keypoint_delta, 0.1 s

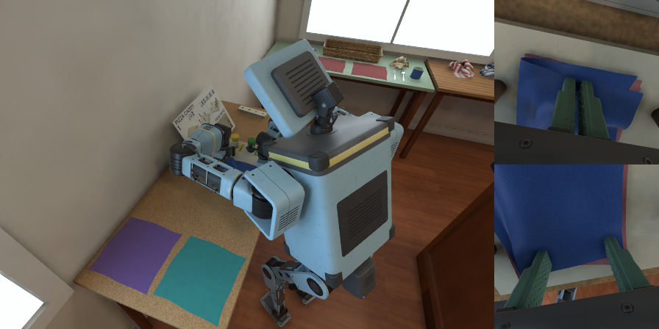R 105 908 877, 1 100 0, 32 0 95, 58. L -97 908 938, 0 100 0, 35 0 94, 6. Base. Camera 1749, 2 69 72, 100 -3 0

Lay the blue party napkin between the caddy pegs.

R500505500500500500500500500 L495501501501501505500501496 B500500500
